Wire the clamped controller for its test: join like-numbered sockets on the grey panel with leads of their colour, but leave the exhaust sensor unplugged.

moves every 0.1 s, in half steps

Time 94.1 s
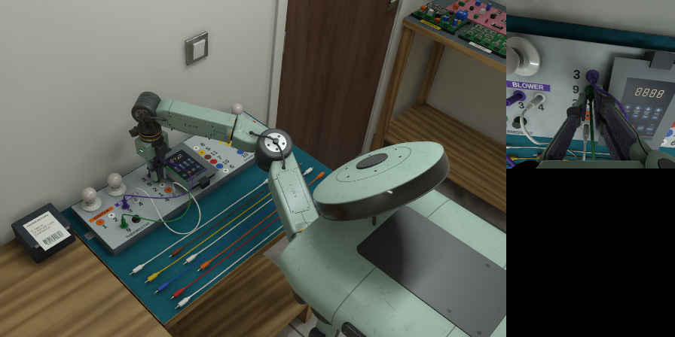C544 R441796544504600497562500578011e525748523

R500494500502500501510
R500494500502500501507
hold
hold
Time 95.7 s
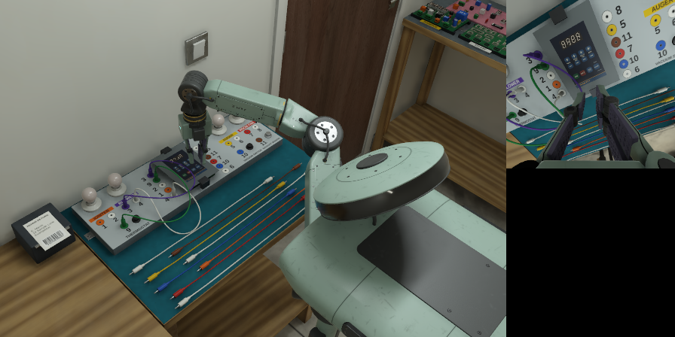C544 R474777545501600498596500528018e556734521

R593510515500556500500e588522502
R595512516500556500500e588512491
R593510515500556500500
R597508517501558498500
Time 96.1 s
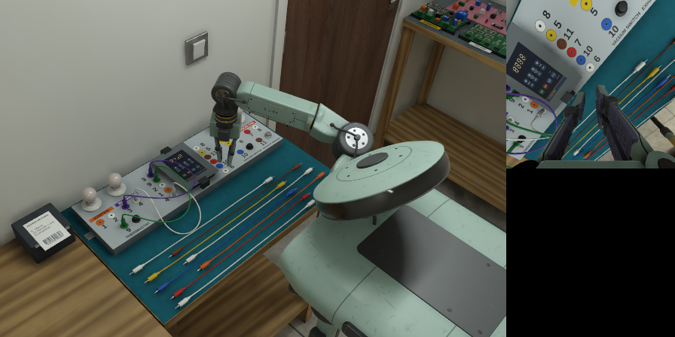C544 R494779548499600499599501485018e576736518

R593508517501556498500
R594510518501556498500e572520478
R591514516500554500500e569530481
R588526517500554500500e566518471
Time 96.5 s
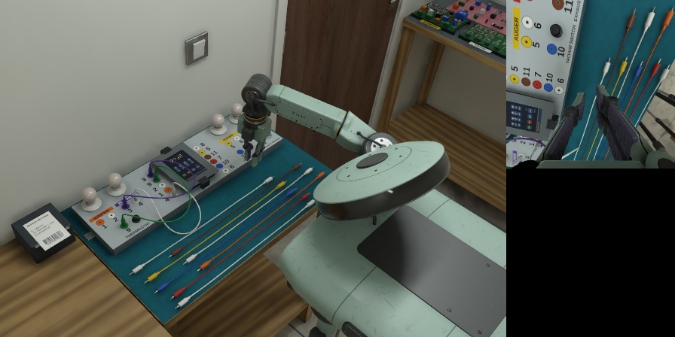C544 R514782552499600500584501446018e592739512

R574540514501544498500e555512471
R553558509499532497500
R530562506498518499500
R512548503500508500500
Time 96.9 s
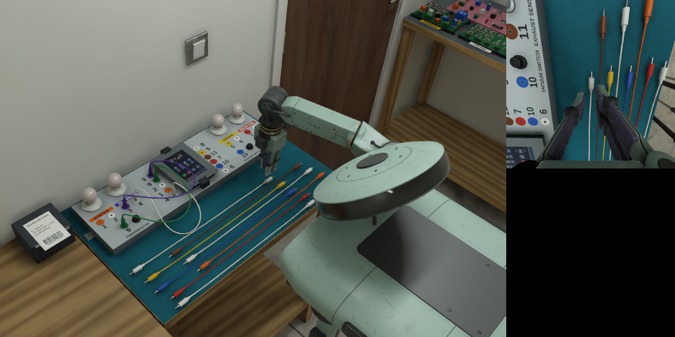C544 R524792553500600500572500430018e602743508

R502526501
R500512500
hold
hold
hold
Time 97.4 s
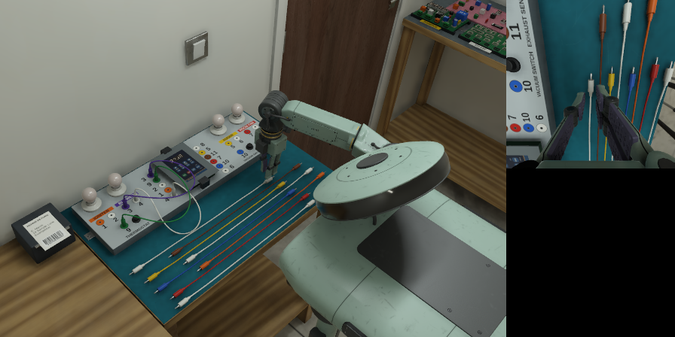C544 R525796553500600500571500429018e602744508

R498512499
R499524497
R499534497500502500500
R499534497
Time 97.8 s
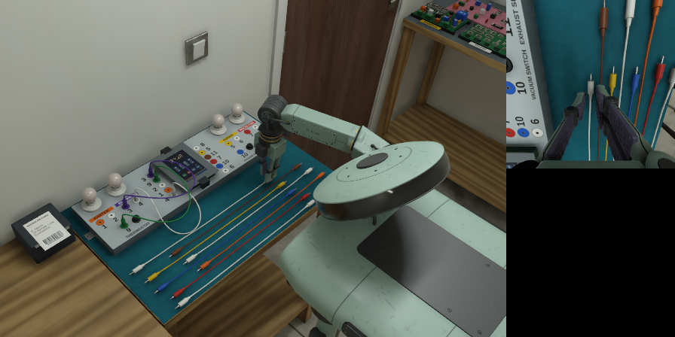C544 R524800553500600500571500429018e603746508

R499530497500502500500
R498522499
R500514500
R500508500500500500492
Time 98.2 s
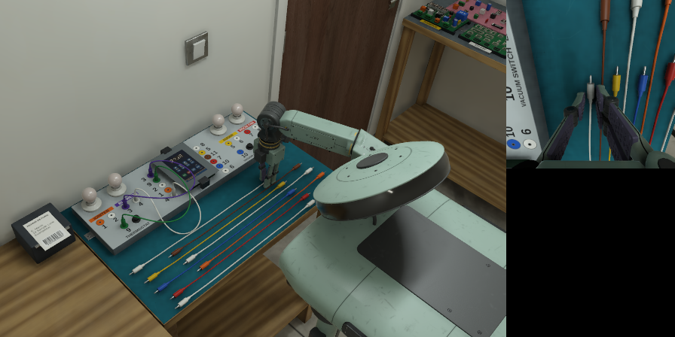C544 R524806553500600500570500429018e603748509

hold
hold
R500500500
R500498500
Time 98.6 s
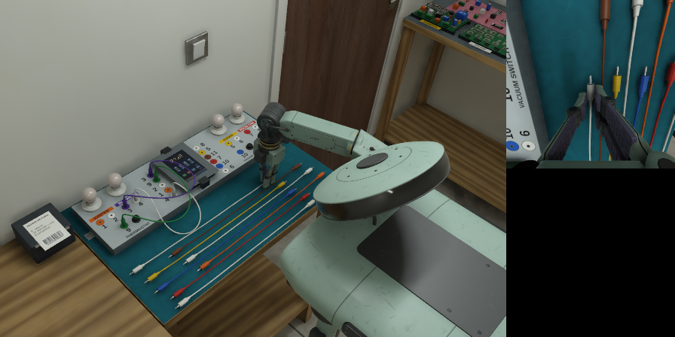C544 R524806553500600500570500428012e603748509

R502484501
R505466504500496500500
R516450518497484501500
R531444535494470504500
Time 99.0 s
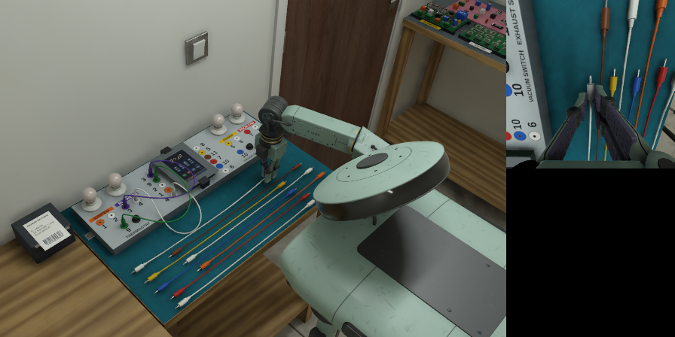C544 R526799554500600499574500432011e603746508

R548456552491456505500
R556474562491448507500
R557484565489446506500
R557486565488444504500e477508519
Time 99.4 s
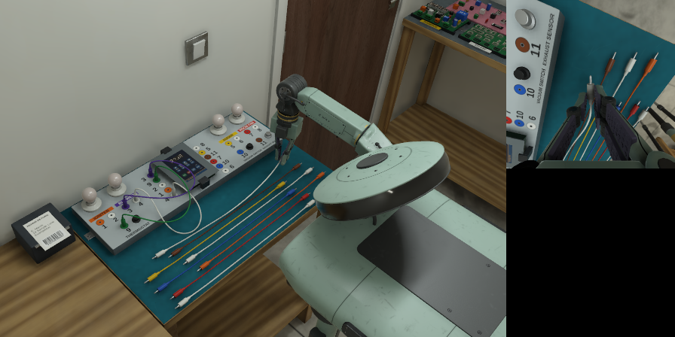C544 R537792567496600491593500462011e603749510

R553488561488442502500e466490520
R544490555491442501500
R533492542489444500500e457490521
R522496531488442497500e450484522
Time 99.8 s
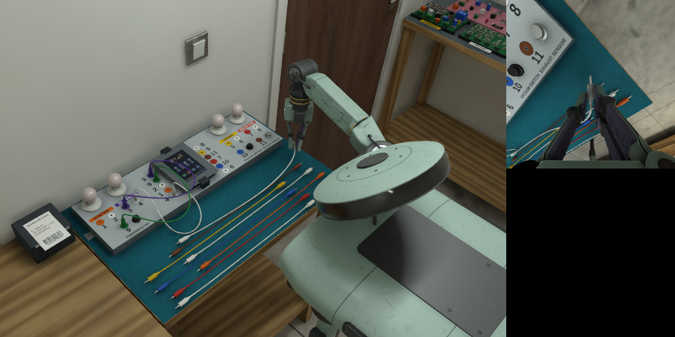C544 R547790578500598481600501504011e594748515

R509498519491444496500e455488520
R502502512491442496500e460494518
R496506509490442494500e455484514
R494508510490444492500e456486512
